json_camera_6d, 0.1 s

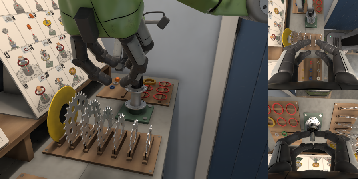R -12 -47 551, -2 91 41, -19 40 -90, 11, tips 18 -14 131, 18 13 131, -18 8 129, -18 -7 129. L -25 -30 337, 11 56 82, 97 12 -21, 12, tips 18 14 147, 18 -14 146, -18 -14 146, -18 14 146. Base. Camera 300, 2 -91 -41
{"right": {"position": [-0.012, -0.047, 0.551], "rotation": [0.981, 0.095, -0.170, -0.194, 0.396, -0.898], "gripper": 0.011, "thumb": [0.018, -0.014, 0.131], "index": [0.018, 0.013, 0.131], "middle": [-0.018, 0.008, 0.129], "ring": [-0.018, -0.007, 0.129]}, "left": {"position": [-0.025, -0.030, 0.337], "rotation": [0.213, -0.819, 0.533, 0.971, 0.115, -0.212], "gripper": 0.012, "thumb": [0.018, 0.014, 0.147], "index": [0.018, -0.014, 0.146], "middle": [-0.018, -0.014, 0.146], "ring": [-0.018, 0.014, 0.146]}, "base": [0.000, 0.000, 0.000]}

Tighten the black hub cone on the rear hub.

{"right": {"position": [-0.008, -0.050, 0.559], "rotation": [0.764, 0.275, -0.584, -0.645, 0.301, -0.702], "gripper": 0.000, "thumb": [0.018, -0.010, 0.129], "index": [0.018, 0.007, 0.128], "middle": [-0.018, 0.007, 0.129], "ring": [-0.018, -0.007, 0.129]}, "left": {"position": [-0.025, -0.031, 0.337], "rotation": [0.214, -0.818, 0.533, 0.971, 0.115, -0.212], "gripper": 0.012, "thumb": [0.018, 0.014, 0.146], "index": [0.018, -0.014, 0.146], "middle": [-0.018, -0.014, 0.146], "ring": [-0.018, 0.014, 0.146]}, "base": [0.000, 0.000, 0.000]}
